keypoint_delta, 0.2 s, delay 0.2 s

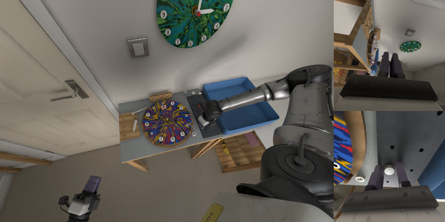R 225 676 305, 0 100 0, 86 0 50, 34. L -296 575 8, 21 -2 98, 0 -100 -2, 8. Base. Head -43 59. Camera 693, 0 86 51, 100 0 0

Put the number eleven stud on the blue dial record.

R500501500528499517470500483 L500500500500495500500504500 B500500500 E500500
